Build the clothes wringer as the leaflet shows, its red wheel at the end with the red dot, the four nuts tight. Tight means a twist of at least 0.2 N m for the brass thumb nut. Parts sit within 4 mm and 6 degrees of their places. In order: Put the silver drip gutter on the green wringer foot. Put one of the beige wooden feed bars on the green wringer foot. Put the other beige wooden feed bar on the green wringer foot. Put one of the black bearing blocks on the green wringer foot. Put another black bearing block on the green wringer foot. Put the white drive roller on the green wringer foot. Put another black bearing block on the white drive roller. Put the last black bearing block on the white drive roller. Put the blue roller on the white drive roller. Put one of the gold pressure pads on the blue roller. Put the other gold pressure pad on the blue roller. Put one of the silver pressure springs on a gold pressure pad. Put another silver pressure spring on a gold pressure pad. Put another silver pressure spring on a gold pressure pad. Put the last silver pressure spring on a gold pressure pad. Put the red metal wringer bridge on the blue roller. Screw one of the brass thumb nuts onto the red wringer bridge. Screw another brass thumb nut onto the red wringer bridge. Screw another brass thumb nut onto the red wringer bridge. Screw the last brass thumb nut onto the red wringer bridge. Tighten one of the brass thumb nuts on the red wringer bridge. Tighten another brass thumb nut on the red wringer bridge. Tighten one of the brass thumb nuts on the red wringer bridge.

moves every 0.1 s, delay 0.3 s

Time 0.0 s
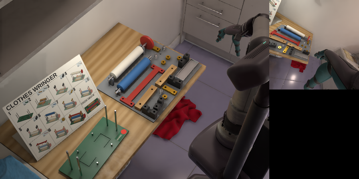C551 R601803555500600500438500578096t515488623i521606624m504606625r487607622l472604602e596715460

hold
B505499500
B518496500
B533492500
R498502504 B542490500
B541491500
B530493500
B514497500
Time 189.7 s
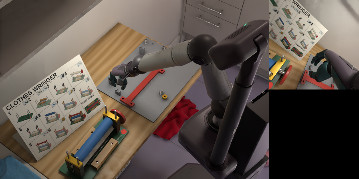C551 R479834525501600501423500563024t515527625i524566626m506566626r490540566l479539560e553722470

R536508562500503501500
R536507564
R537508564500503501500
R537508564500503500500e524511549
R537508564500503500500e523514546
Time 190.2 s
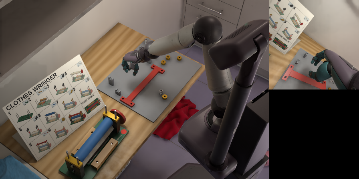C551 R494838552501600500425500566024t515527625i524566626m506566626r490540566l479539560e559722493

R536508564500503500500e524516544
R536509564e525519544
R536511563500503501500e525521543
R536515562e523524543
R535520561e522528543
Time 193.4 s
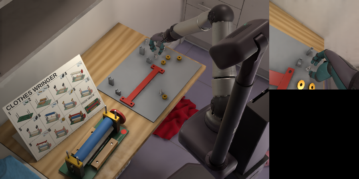C551 R526867611500600500431500572024t515527625i524566626m506566626r490540566l479539560e583751544

R500515499
hold
hold
hold
hold
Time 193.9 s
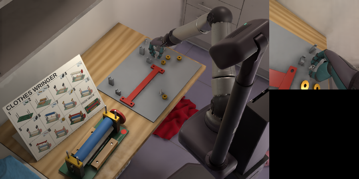C551 R526875612500600500431500572024t515527625i524566626m506566626r490540566l479539560e583756548

Rt500507500i500494500m500495500
hold
Rt500506500i500494500m500494500
Rt500505500i500494500m500494500
Rt500505500i500494500m500494500
Rt500502499i500497499m500498499
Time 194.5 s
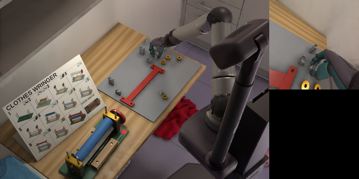C551 R526875611500600500431500572014t515533625i524561626m506562626r490540566l479539560e583757548

Rt501509497i499496498m500496497r500500499l500500499
Rt502517494i498493497m500492496r500500497l500500497
Rt503522492i498490496m499490495l501500497
Rt502520492r500500497
Ri498489496m499489495r500500497l501501498
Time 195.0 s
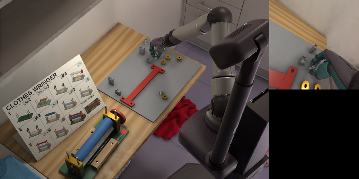C551 R526875611500600500431500572009t515534625i524557626m506559626r490540565l479539559e583757548

Rl500500498
Rt503518493r500500497l500500498
Rr500500497l500500498
hold
R500498499r500501498l500501498
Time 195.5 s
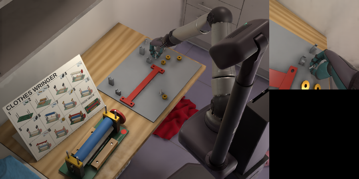C551 R526875611500600500431500572006t514537624i525557625m506559625r490540561l479540555e583757548

R500492499
R500480498
R496469491m500490496r499501499l500501499
R489461478
R481462463500499500500
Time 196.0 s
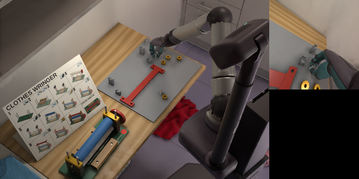C551 R526875611500600500431500572006t514537624i525557625m506558625r490541558l479540552e583757548

R475467451t504518493r500501499
R470472444
R468475441
R468477440500499500500
R468478439i496488495r500501499
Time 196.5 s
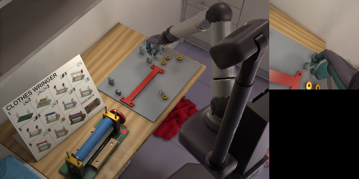C551 R520861600500600500430500572006t515537624i525557625m506558625r490542557l478541551e579744538

R469478439
R468478439499499500500
R468478439499498500500
R468478440
R469478440
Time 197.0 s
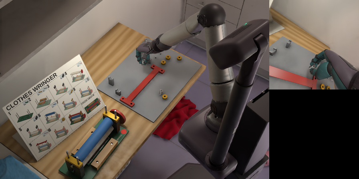C551 R506852576500600500430500571006t515536624i524557625m506558625r490543556l478541551e568732522

R469478441500499500500
R469478441500499500500
R469478442e482493433
R469478442500499500500e488496435
R470478442
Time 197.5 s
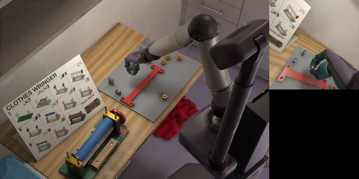C551 R493843552500600500428500570006t515536624i524557625m506558625r490543556l478541551e556724498

R470478442500499500500
R469478441
R468478440500498500500
R469479442
R472481446
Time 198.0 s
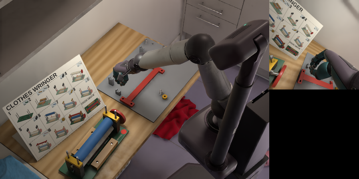C551 R480835529500600500428500569006t515536624i524557625m506558625r490543556l478541551e551722472

R476486452
R480491460
R485498470
R490503480
R495507489
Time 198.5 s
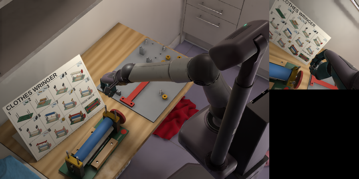C551 R468828507500600500427500568006t515536624i524557625m506558625r490543556l478541551e551725452

R498506495
R500505498
R501503500
R501502500
hold
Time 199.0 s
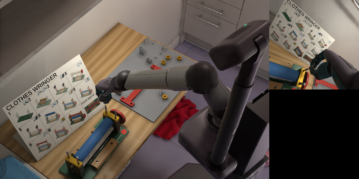C551 R465829500500600500427500568006t515536624i524557625m506558625r490543556l478541551e550728446

hold
R502500500
hold
hold
hold
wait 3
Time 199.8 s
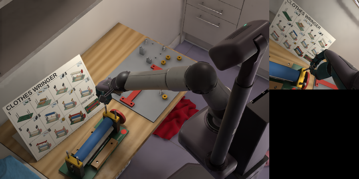C551 R465830500500600500427500568006t515536624i524557625m506558625r490543556l478541551e549728446

R502499501
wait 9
R501501500501500501500
R501503500502500501500
R501505499503500501500
R501506499504500502500
R502506499504500502500
R502507500
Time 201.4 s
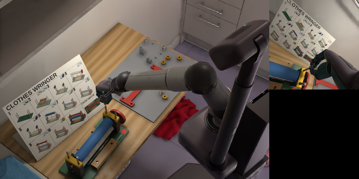C551 R465831501500600500427499568006t515536624i524557625m506558625r490543556l478541551e549728445

R501506500502500501500
R501507501
R501507500
R501506500
R502506500
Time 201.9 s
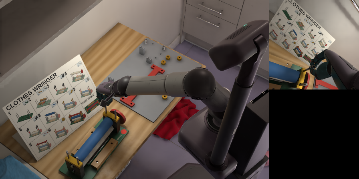C551 R465833500498600505427495568006t515536624i524557625m506558625r490543556l478541551e548731442

R501506500t503518494m500490495
R501507500
R501507500
R501506500
R502506500
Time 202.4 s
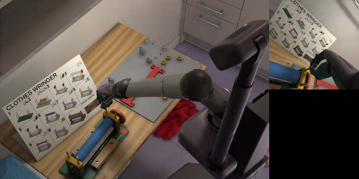C551 R465836500498600505427495568006t515536624i524557625m506558625r490543556l478541551e546732441

R502505500
hold
hold
hold
R501501501
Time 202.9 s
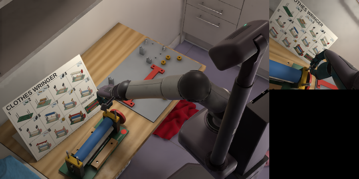C551 R465839500498600505427495568007t515535624i524557625m507558625r490543556l478541551e544733441

R501509501
R501519501
R501524500
R501523500
R501515500
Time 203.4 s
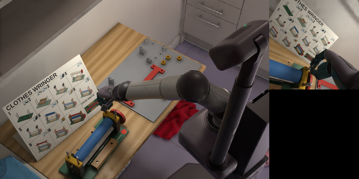C551 R465841501498600505427495568007t515535624i524557625m507558625r490543556l478541551e543733441

hold
hold
hold
Rt503515495i498492497m499493496
Rt501505499i499497499m500497499
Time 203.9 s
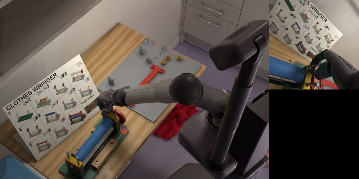C551 R465848501498600505427495568007t515535624i524557625m507558625r490543556l478541551e538737441

Rt500499500i500501500m500501500
Rt500497500i500503500m501503500
Rt500495500i500505500m500505500
Rt500492500i500508500m500508500r500498504l500499502
Rt501495500r500499504l501498505
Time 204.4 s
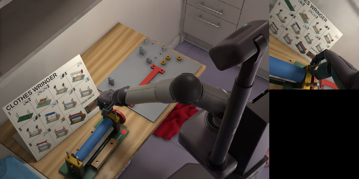C551 R465848501498600505427495568010t514534625i524558626m506559626r490543556l478541551e538737441

Rm500503500r500498507l500499504
Ri500501500
Rr500500503l500500502
R501497500r500500502
R501486501r500500502
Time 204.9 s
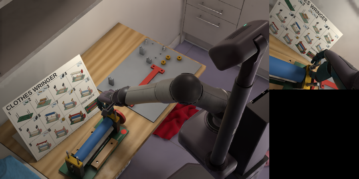C551 R465848501498600505427495568024t515527624i524567626m506567625r490541562l478540556e538737441

R502474504r500500502l500500502
R508470519
R514474537r500500501
R520487555l501500501
R522498565
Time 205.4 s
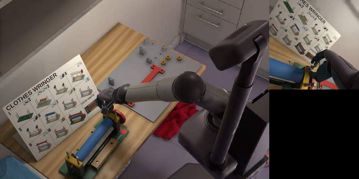C551 R465844501497600505427495568025t515527624i524567626m506567625r490541565l478540558e540735442

R524507569499501500500l501499501
R525510569499501500500
R525510570499501500500
R525510570
R525510570499501500500
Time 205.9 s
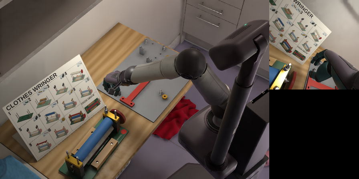C551 R472841524498600505427495568025t515527624i524567626m506567625r490540566l479539560e542728461

R526511570
R526511570
R526511571499501500500
R526511571
R526511571499502500500
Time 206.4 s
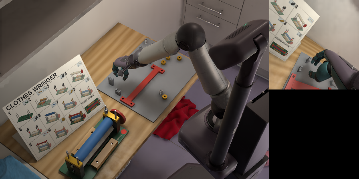C551 R481845548499600504427497569025t515527624i524567626m506567625r490540566l479539560e545727490

R526511570
R526511570
R526511570
R525511570499501501500
R525511570
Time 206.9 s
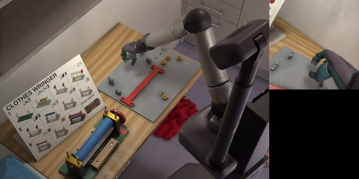C551 R491850580500600502428498570025t515527624i524567626m506567625r490540566l479539560e555733517

R525512569499502500500
R525512569
R525512569
R524512567
R523512563500501500500
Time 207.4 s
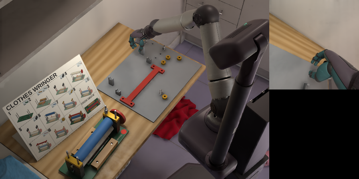C551 R500855605500600501429499571025t515527624i524567626m506567625r490540566l479539560e567746537

R520512555
R517513545
R512514533
R508514522
R505512512
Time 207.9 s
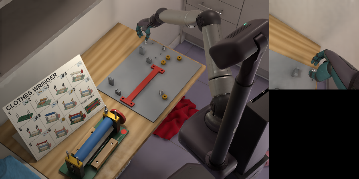C551 R510861634500600500430500572025t515527624i524567626m506567625r490540566l479539560e573763551

R503509505
R501506501
R500504499
R500502499
hold
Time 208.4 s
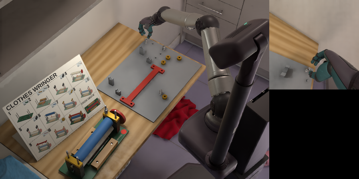C551 R512865641500600500430500572025t515527624i524567626m506567625r490540566l479539560e574774555

hold
R501500499
hold
hold
R500499499
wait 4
R500499498
hold
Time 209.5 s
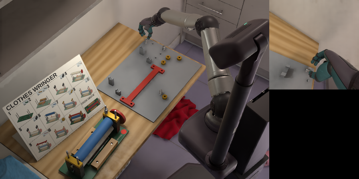C551 R512867641500600500430500572025t515527624i524567626m506567625r490540566l479539560e574775556

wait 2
R501508498
R502518498
R502524498
R502523499
R501516499
hold
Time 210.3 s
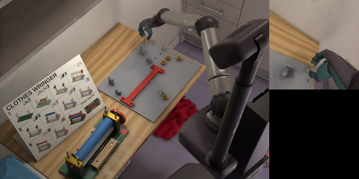C551 R512869641500600500430500572025t515527624i524567626m506567625r490540566l479539560e574776556

hold
hold
hold
Rt500505500i500494500m500495500
hold
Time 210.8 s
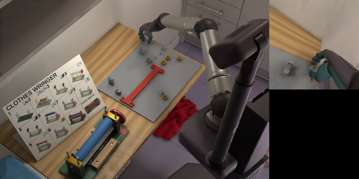C551 R513875641500600500430500572025t515527624i524567626m506567625r490540566l479539560e574780557

Rt500505500i500494500m500495500
Rt500505500i500494500m500495500
Rt500504500i500494500m500495500
Rt499500500i500494500m500494500
Rt500507497i499497498m500497498r500500499l500500499
Rt501516494i498495497m499495496r500500497l500500497
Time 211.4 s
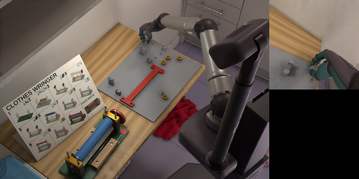C551 R513875641500600500430500572012t515533625i524560626m506561626r490540566l479539560e574780557

Rt503523491i498493496m499493495
Rt502520493m499491496r500500497l501500497
Rt502517494r500500497l501501497
Rm500489495r500500497
Rr500500497l500500498
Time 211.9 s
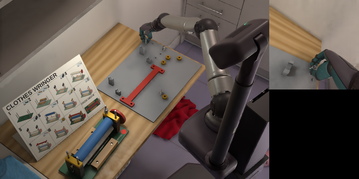C551 R513875641500600500430500572008t515535624i524557625m506559625r490540564l479539558e574780557

Rr500500497l500500498
R500498499
hold
R500491499t500516495r500501498l500501498
R500480498
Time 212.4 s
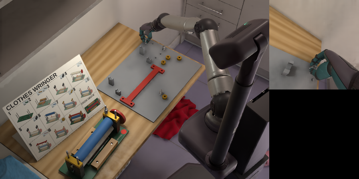C551 R513875641500600500430500572006t516536623i524556625m506560625r490540559l479540554e574780557

R499466491
R496456479t501516494r499501499l500501499
R492454464
R488458450
R486466440499499500500r500502499
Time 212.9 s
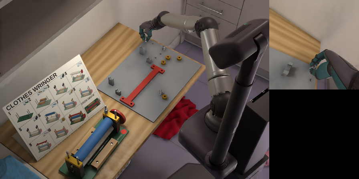C551 R512871640500600500430500572006t515536624i524556625m506560625r491541557l479541551e574776556

R485474434
R485479432
R484482430
R484483430500499500500
R484483430
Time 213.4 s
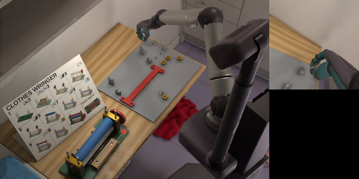C551 R508856624500600501430499571006t516536624i524556625m506560625r490543556l478542551e573754545

R484483430
R484483430499499500500
R484483431
R484483431499499500500
R484483431
